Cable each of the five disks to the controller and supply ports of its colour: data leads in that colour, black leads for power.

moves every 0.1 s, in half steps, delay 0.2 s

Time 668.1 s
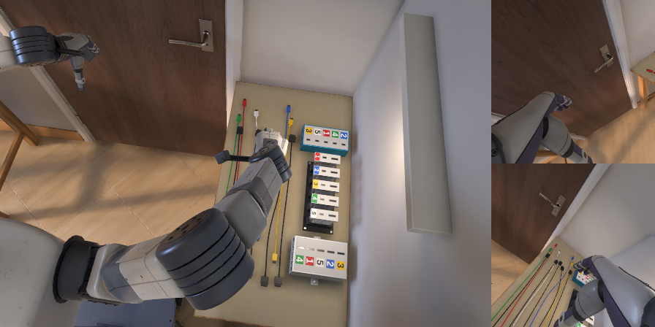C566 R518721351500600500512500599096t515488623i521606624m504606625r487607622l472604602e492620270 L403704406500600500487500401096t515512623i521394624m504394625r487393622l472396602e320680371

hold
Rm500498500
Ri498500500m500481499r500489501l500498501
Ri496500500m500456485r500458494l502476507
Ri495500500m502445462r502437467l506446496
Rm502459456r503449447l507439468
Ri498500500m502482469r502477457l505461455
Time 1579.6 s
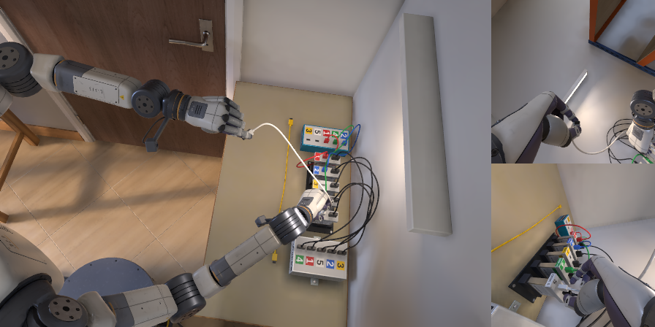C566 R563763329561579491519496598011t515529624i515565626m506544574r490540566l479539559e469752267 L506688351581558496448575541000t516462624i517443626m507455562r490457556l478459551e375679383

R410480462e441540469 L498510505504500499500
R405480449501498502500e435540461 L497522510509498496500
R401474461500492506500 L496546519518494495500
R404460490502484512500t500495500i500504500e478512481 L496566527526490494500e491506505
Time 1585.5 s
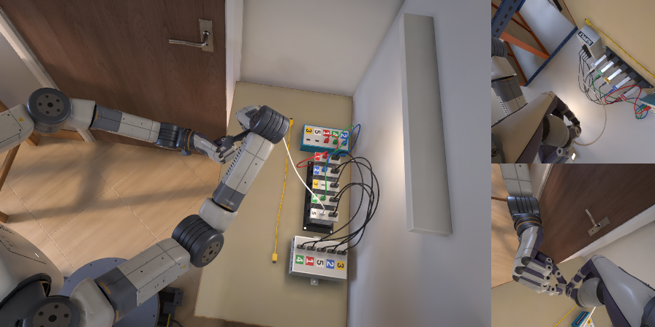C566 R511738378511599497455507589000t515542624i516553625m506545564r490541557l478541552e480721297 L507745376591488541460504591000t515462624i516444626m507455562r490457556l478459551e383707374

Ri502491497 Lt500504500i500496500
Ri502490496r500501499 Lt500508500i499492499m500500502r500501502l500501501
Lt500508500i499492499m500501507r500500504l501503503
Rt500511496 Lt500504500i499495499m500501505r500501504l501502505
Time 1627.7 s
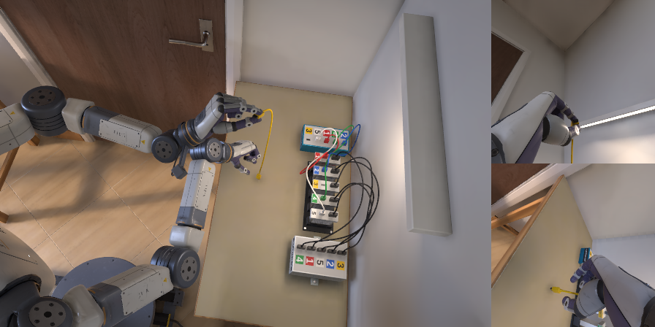C566 R516783372551579466547507588018t515524624i515569625m507544574r490540566l479539560e465742286 L512678357600505506497595468000t515460624i516441625m507455563r490457556l478459551e385703371

R503508497
hold
hold
hold
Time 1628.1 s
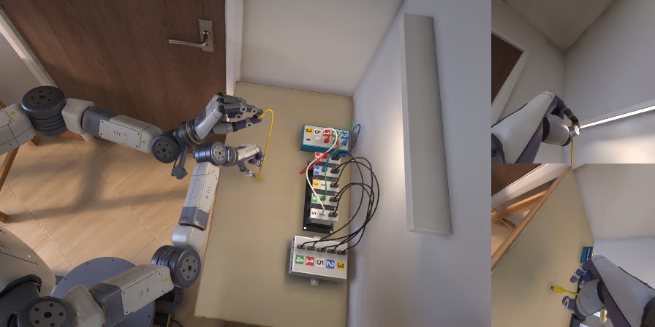C566 R518785371552579466546508588018t515524624i515569625m507544574r490540566l479539560e466742285 L512678357600505506497595468000t515460624i516441625m507455563r490457556l478459551e385703371

R506506498499500498500t500505500i500495500
R510514494
R514520492499502498500t500505500i500495500
R514522492499502498500t500505500i500496500
R512518493t500504499i500496499l500500499
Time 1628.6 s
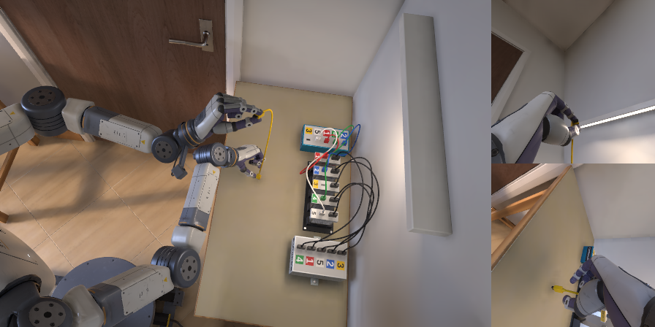C566 R520787370552578466547507588011t515528624i515565625m507544574r490540566l479539560e466742285 L512678357600505506497595468000t515460624i516441625m507455563r490457556l478459551e385703371

R509512495t500502500i500498500l500501500
R505506496t500503499i500496499
Rt500498500i500501500
Rt500503499i500497499
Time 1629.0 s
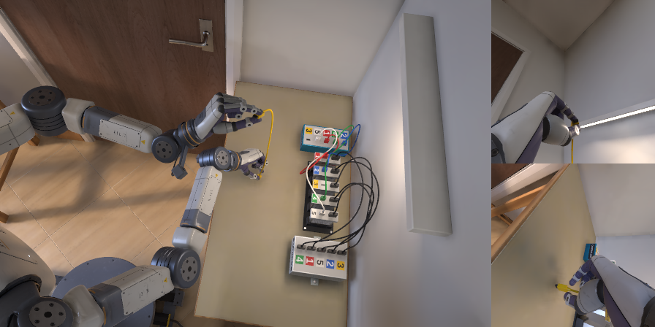C566 R522790369553578465547507588006t515532624i515562625m507544574r490540566l479539559e466742285 L512678357600505506497595468000t515460624i516441625m507455563r490457556l478459551e385703371

Rt500502501i500498501l500499500
hold
Rt499502501i500497501
Rt500505500i501495500
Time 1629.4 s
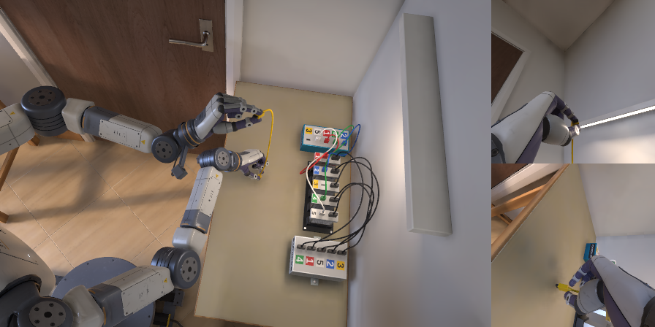C566 R522791369553578465547507588002t515534624i516559625m507544574r490540566l479539560e466742284 L512678357600505506497595468000t515460624i516441625m507455563r490457556l478459551e385703371

Rt500506500i501494500 Lt504485494
Rt500506500i501494500
Rt500503499
Rt501509497i502489497m500500499r500500498l500501498
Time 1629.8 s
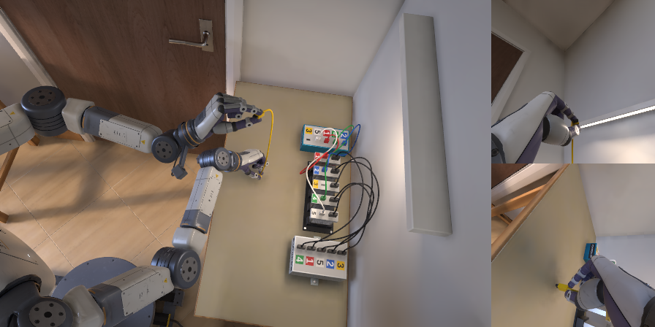C566 R522790369553578465547507588000t515538625i516556627m507544574r490540566l479539560e466742284 L512678357600505506497595468000t516460624i516441625m507455563r490457556l478459551e385703371

Rt501511496i502489496m500500497r500500497l501500497
Rr500500497l501500497
R500500500m500500497r500500497l501500497
R500498500t500513497i501490497m500500497r500500497
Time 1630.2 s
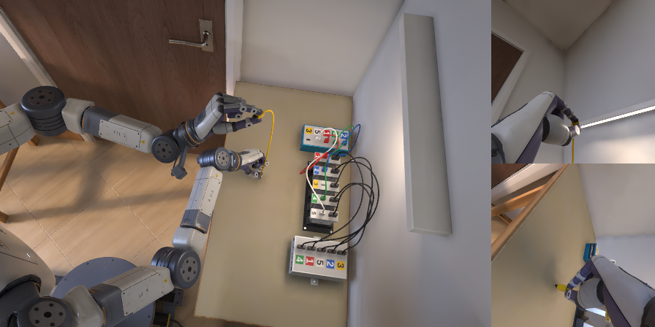C566 R522790369553578465547507588000t516538625i517551625m507544572r490540564l479539557e466742284 L512678357600505506497595468000t517460624i516441625m507455563r490457556l478459551e385703371

R500494500t500515496i501489496m500500497r500500497l500500498
R502490499t500512497i501491497m500500497r500500497l500500498
R502490499t500508498i501493498m500500497r500501498l500501498
Rl500501499
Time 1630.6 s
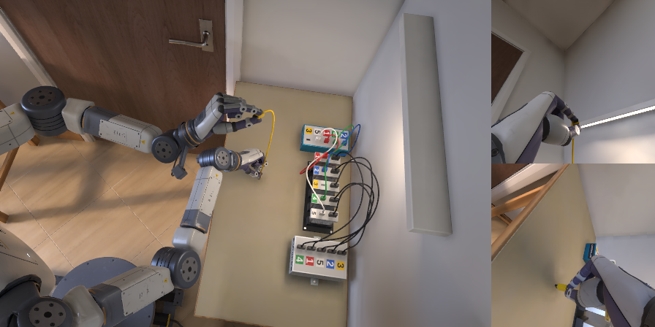C566 R522789369553578465547507588000t516540625i516552626m507544568r490540560l479539555e466742284 L512678357600505506497595468000t517460624i516441625m507455563r490457556l478459551e385703371

Rm499500500r499502500l500501500
Rm500500501
Rr500501501l500500501
Rr500500501
Lt501485494
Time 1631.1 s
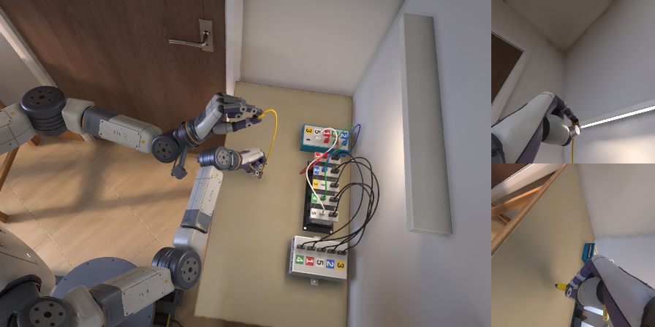C566 R522789369553578465547507588000t515540625i516552626m507544567r490542559l478540554e466742284 L512678357600505506497595468000t517460624i516441625m507455563r490457556l478459551e385703371

hold
hold
hold
hold
R500482500 L495500498505502502500
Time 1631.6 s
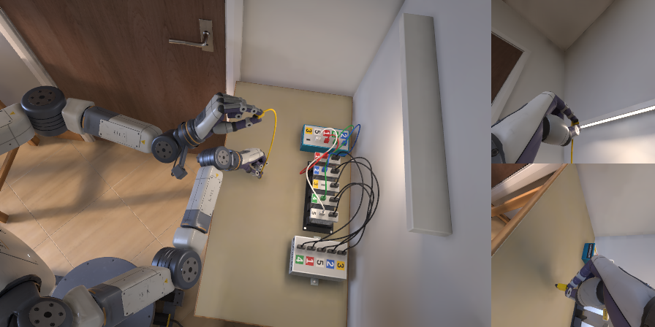C566 R522788369553578465547507588000t515540625i516552626m507544567r490541560l478540554e466742284 L512678357600505506497595468000t516460624i516441625m507455563r490457556l478459551e385703371

R502462499 L489502498512506504500
R506440500498500501500 L478504500522508507500
R512426498496498500500 L474508504529506508500
R525416497496496500500 L475510508534506510500
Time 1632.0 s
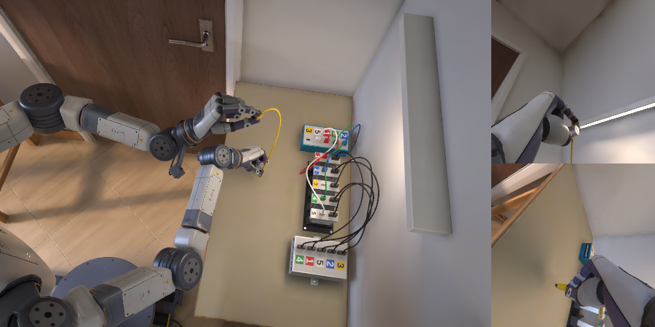C566 R523782369553578465547508588000t515540625i516552626m507544567r490541560l478540554e468741284 L510678356600507504494597476000t516460624i516441625m507455563r490457556l478459551e382701374

R538414494496496500500e535462501 L477514513539504511500e466466535
R553420492494494500500 L481516522540500510500
R565426490492492501500 L483520533539498511500
R569432490493490503500 L489524543538494509500
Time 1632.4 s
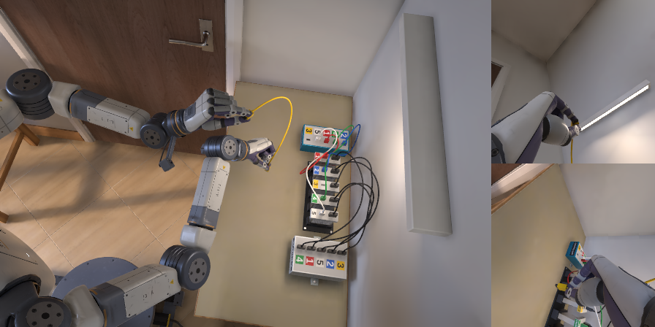C566 R530765368554576464544510589000t515540625i516552626m507544567r490541560l478540554e474734284 L505681359599513504487599502000t516460624i516441625m507455563r490457556l478459551e376695381

R569434490495492504500 L493524548535490508500
R563440491500494504500 L498524546530490505500
R554446490503494503500 L500520543525490503500
R539458491503496503500 L501516536520492501500
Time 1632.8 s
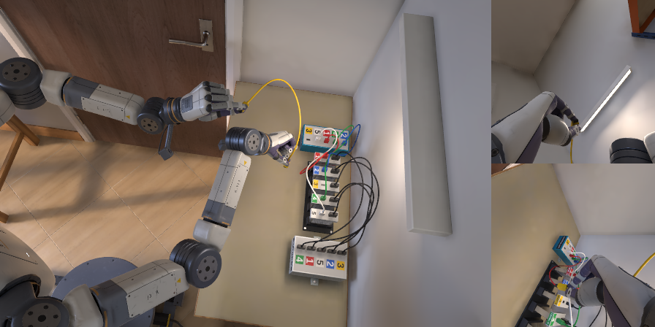C566 R543752365554576464539515591000t515540625i516552626m507544567r490541560l478540554e480725285 L503686368598516514481595525000t516460624i516441625m507455563r490457556l478459551e372692384

R526472494503496503500 L501510525513494501500
R514484499 L501506513
hold
hold
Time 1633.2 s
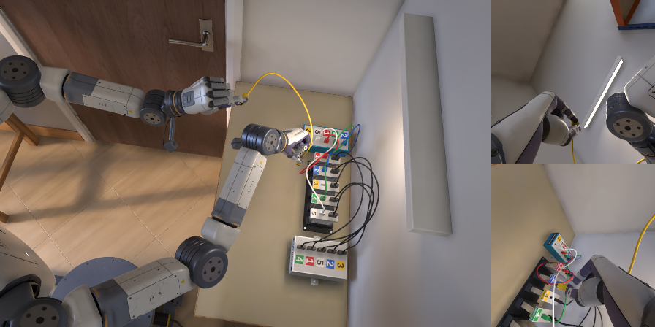C566 R549745364554578468536514592000t515540625i516552626m507544567r490541560l478540554e483721285 L504688374597515519479592533000t516460624i516441625m507455563r490457556l478459551e371691384

hold
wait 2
Re490510508
Re477520518
Re469526525
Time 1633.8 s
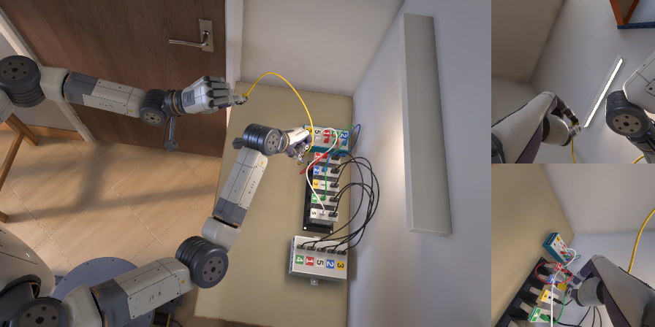C566 R549745364554578468536513592000t515540625i516552626m507544567r490541560l478540554e483721285 L504689374597515519479592533000t516460624i516441625m507455563r490457556l478459551e371692384

Re467524526 L500498500e502492499
Re466520528
Re464518529
Re468514528
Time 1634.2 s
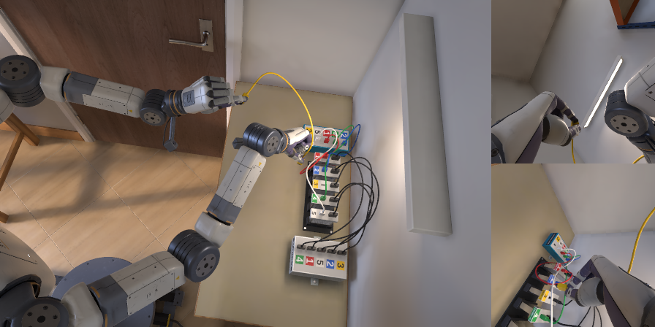C566 R549745364553578468536513592000t515540625i516552626m507544567r490541560l478540554e476726291 L504688374597515519479592533000t516460624i516441625m507455563r490457556l478459551e372691384

hold
hold
hold
R503500497
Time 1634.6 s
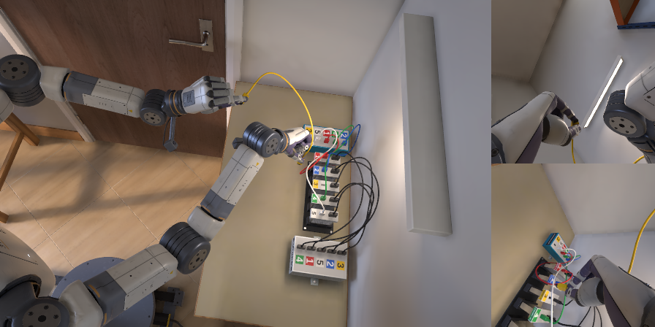C566 R549745364554578468536513592000t515540625i516552626m507544567r490541560l478540554e472728294 L504689374597515519479592533000t516460624i516441625m507455563r490457556l478459551e372691384

R512496491501496497500t500509497i501491497
R524494484505492496500r500500499l501500499
R537494475509486495500i502490497m500500499
R547494467510484494500r500501499
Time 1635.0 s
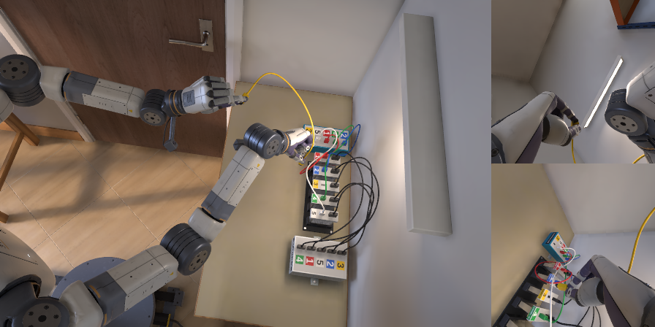C566 R552745363556578470534512593000t515540625i516552626m507544567r490541560l478540554e473729292 L503688374597515519479592533000t516460624i516441625m507455563r490457556l478459551e372691384

R552496463510482492500l500501499
R551502465510482492500r500501499
R541522473508486493500m500500499
R527542481507490495500
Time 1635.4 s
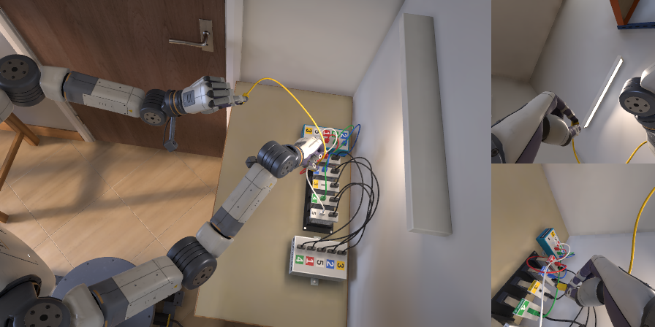C566 R562744356562576482523504597000t516540625i517552626m507544566r490542558l479541553e477731284 L504688374597515519479592533000t516460624i516441625m507455563r490457556l478459551e372691384

R513558490503494497500
R507564497
R511558500
R518548497
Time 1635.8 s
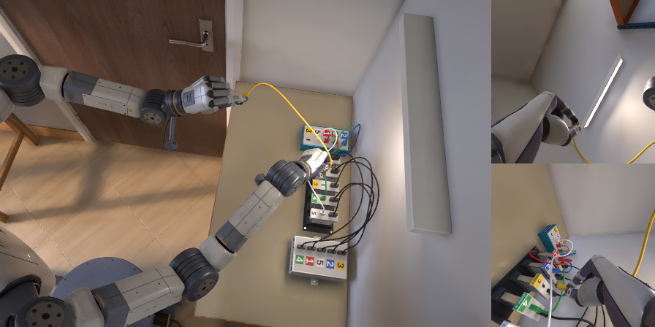C566 R566754354565575487518501598000t516540625i517552626m507544565r490542558l478541553e477734279 L504688374597515519479592533000t516460624i516441625m507455563r490457556l478459551e372691384

R523530498
R523516498
hold
R506500498
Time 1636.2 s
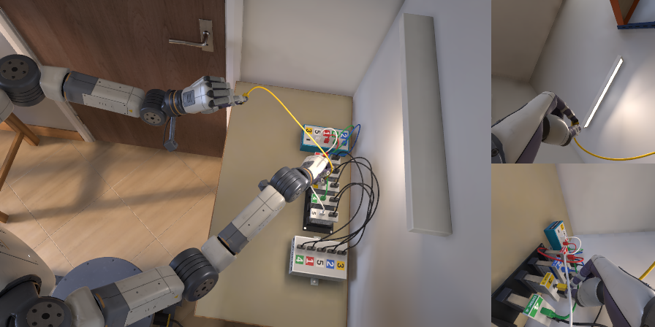C566 R570761354565575487518501598000t516540625i517552626m507544565r490542558l478541553e478733280 L504688374597515519479592533000t516460624i516441625m507455563r490457556l478459551e372691384

hold
hold
R500500500
hold
hold
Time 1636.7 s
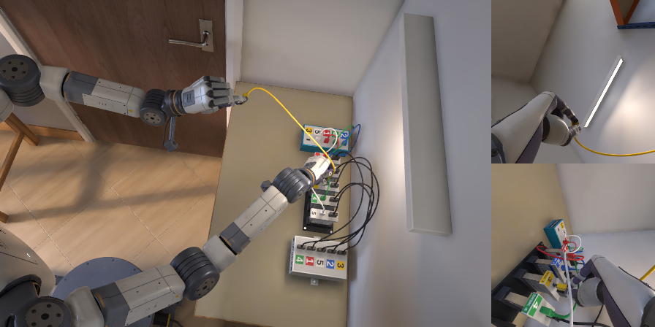C566 R570761354565575487518501598000t516540625i517552626m507544565r490542558l478541553e478733280 L504689374597515519479592533000t516460624i516441625m507455563r490457556l478459551e372691384

R497502499503496497500
R495504498506494493500
L500500500
R499504498504498499500
R501504502
hold
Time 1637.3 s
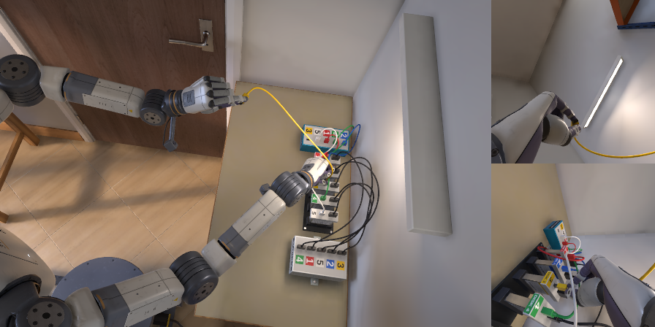C566 R570762353568573491516498599000t516540625i517552626m507544565r490542558l478541553e477735277 L504688374597515519479592533000t516460624i516441625m507455563r490457556l478459551e372691384

R498504501
R500506500
R500508500
R500508500
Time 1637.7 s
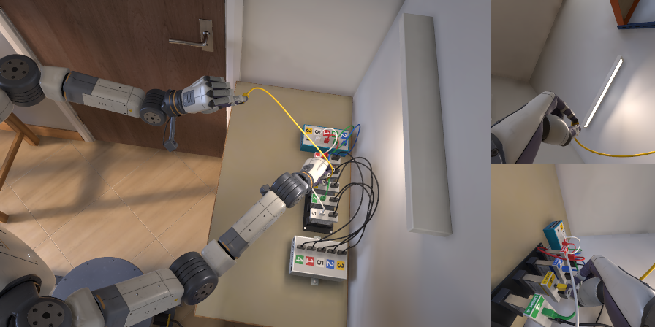C566 R570763353568573492515497599000t516540625i517552626m507544565r490542558l478541553e477735277 L504688374597515519479592533000t516460624i516441625m507455563r490457556l478459551e372691384

R500508500t500511496i501489496
Rt500513496i501487496m500501499r500500499l500500499
R502506499498500501500t500514495i502486495m500501498r500501498
Rt501515495i503484494
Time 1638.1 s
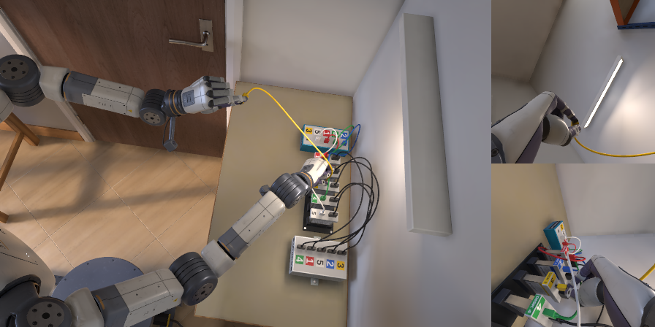C566 R570763354568573492515497599000t515540625i516552626m507544565r490542558l478541553e477735277 L503688374597515519479592533000t516460624i516441625m507455563r490457556l478459551e372691384

Rt501517494i503483494 Lt503486494
Ri503483493l500501499
hold
hold
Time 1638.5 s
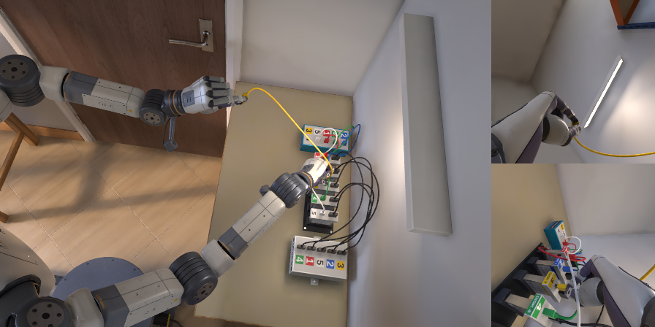C566 R570763354568573492515497599000t516540625i518551626m507545563r490543556l478541552e477735277 L503688374597515519479592533000t516460624i516441625m507455563r490457556l478459551e372691384

hold
R501512497t502519493i504481492
R503520497i504480491
R504524494t502520492
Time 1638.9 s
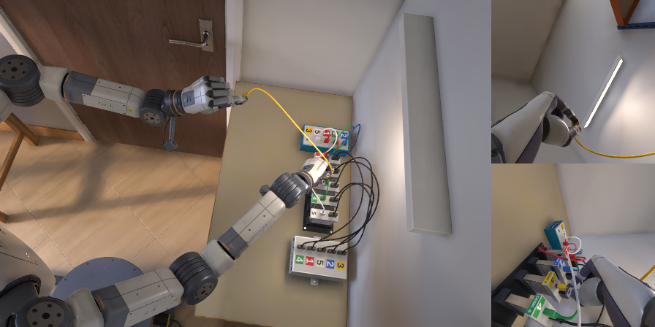C566 R570763353568573492515497599000t515541625i516552626m507545563r490543556l478542551e477735277 L503688374597515519479592533000t516460624i516441625m507455563r490457556l478459551e372691384

R504530494
R504534494
R505534496
hold
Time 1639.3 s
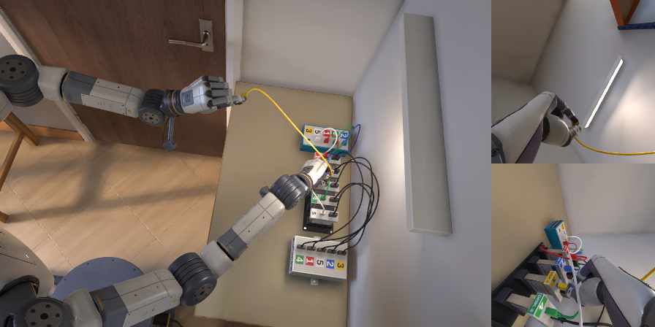C566 R570765353568573492515497599000t515541625i516552626m507545563r490543556l478542551e477736277 L503688374597515519479592533000t516460624i516441625m507455563r490457556l478459551e372691384

hold
R505528496
hold
hold
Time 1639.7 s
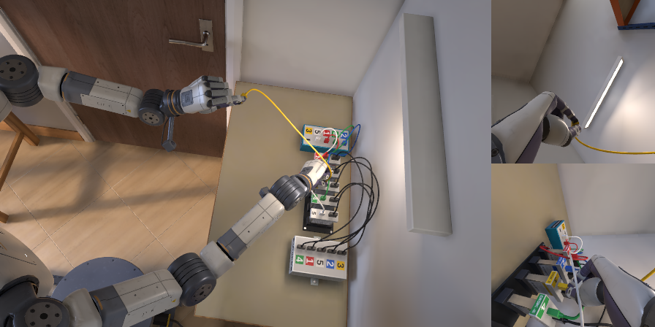C566 R570765353569572492515496599000t515541625i516552626m507545563r490543556l478542551e477736277 L503688374597515519479592533000t516460624i516441625m507455563r490457556l478459551e372691384

R501510497499500503500
R499496498500500500500
hold
R502500499t501519493
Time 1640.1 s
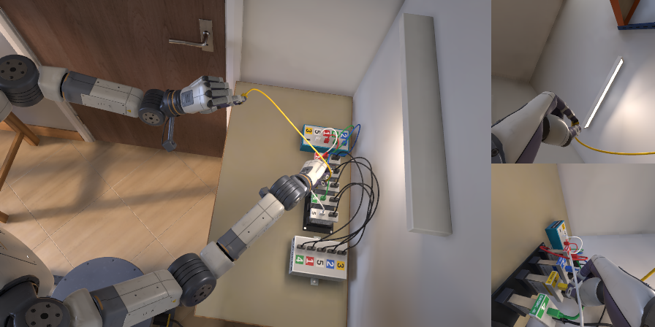C566 R570765353569572493515496599000t516542625i516552626m507545563r490543556l478542551e477736276 L503689374597515519479592533000t516460624i516441625m507455563r490457556l478459551e372691384

Rt501512495i502488495m500499502r499499502l501499502
Rt500498498i500502499m500500506r500496504l500499503
Rt500489500i499511500m500498508r500498508l501498507
Rt500487500i499514500m499499508r500499507l500499504
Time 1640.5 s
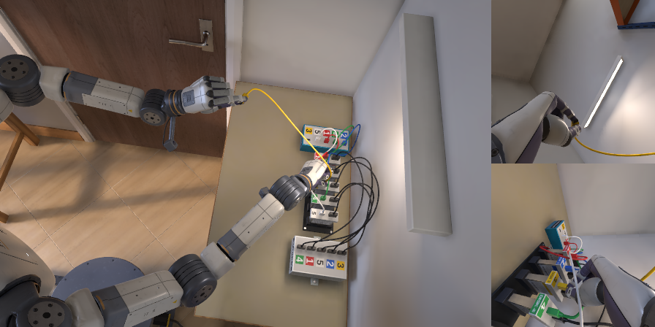C566 R570765353569572492515496599000t515541624i517552625m507544566r490542558l478541552e477737276 L503688374597515519479592533000t516460624i516441625m507455563r490457556l478459551e372691384

Ri498514500m500499504
Rt500495500i499506500m500500502r500500502l500500502
R498500501t500499500i500501500m500500501r500500502l500500503 Lt501486495i502516494
R498498501i500498500r500500501l500499503e493504505
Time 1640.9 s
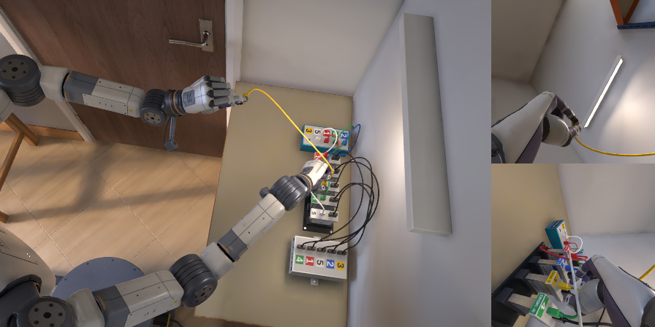C566 R570765353569572492515496599011t515528624i515567625m507543573r490540565l478540557e477736276 L504688374597515519479592533000t516460624i516441625m507455563r490457556l478459551e372691384

R486486501l500499503
R473468502l501499502
R459444499
R446428493l501499500 L500502500502498499500
